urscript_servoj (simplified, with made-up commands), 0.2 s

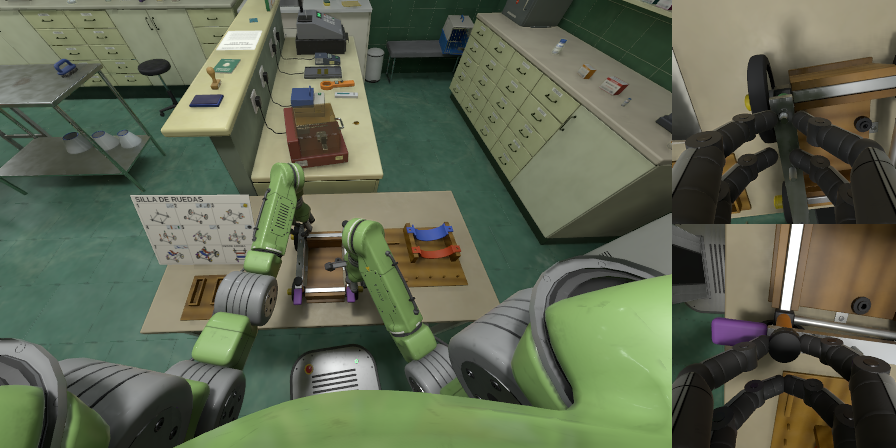R joints -20 -40 61 95 114 155 130, 341 -104 149, 0 0 -100, 100 6 0, 20, tips 19 -17 146, 18 19 146, -18 4 142, -18 -5 142. L joints -17 4 60 38 134 128 -135, 547 57 147, 0 0 -100, -28 -96 0, 11, tips 18 14 147, 18 -14 147, -18 -13 147, -18 13 146. Torso joints 817. Base. Head -8 56. Camera 104 -10 824, 55 -8 -83, -14 -99 0
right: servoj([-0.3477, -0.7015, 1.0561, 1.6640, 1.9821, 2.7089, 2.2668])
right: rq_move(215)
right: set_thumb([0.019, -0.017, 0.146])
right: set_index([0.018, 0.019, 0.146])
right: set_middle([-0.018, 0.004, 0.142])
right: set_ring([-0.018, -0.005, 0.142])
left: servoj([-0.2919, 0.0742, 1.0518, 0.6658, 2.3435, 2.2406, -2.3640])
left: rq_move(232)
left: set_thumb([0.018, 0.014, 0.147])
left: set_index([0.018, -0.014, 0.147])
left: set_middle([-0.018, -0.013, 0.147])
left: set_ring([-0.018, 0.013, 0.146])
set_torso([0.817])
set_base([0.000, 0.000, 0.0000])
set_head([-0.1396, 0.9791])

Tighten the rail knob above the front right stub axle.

right: servoj([-0.3522, -0.6876, 1.0165, 1.7062, 1.9523, 2.7439, 2.3966])
right: rq_move(246)
right: set_thumb([0.019, 0.019, 0.125])
right: set_index([0.018, -0.029, 0.114])
right: set_middle([-0.018, -0.029, 0.117])
right: set_ring([-0.018, 0.028, 0.117])
left: servoj([-0.2856, 0.0730, 1.0720, 0.6363, 2.3517, 2.2273, -2.5188])
left: rq_move(236)
left: set_thumb([0.018, 0.013, 0.147])
left: set_index([0.018, -0.013, 0.147])
left: set_ring([-0.018, 0.012, 0.146])
set_base([0.000, 0.000, 0.0002])
set_head([-0.1382, 0.9790])
